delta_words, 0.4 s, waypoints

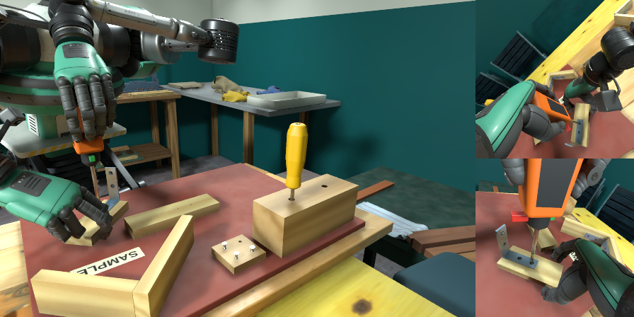R -254 280 445, 14 93 35, 98 -8 -15, 58, tips 15 10 124, 24 83 126, 7 83 125, -10 40 66, -22 39 59. L -256 123 490, 0 100 1, -48 -1 87, 35, tips 15 -24 124, 21 -75 125, 3 -74 126, -13 -73 121, -28 -71 109. Base. Camera 312, 0 33 94, 100 0 0

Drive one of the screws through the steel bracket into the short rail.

R right 0i500500500m500500500r500500500l500500500 L left 1 down 3 tipaway 0 close 15t502458482i499521495m502518493r501507499l500500500 B500500500
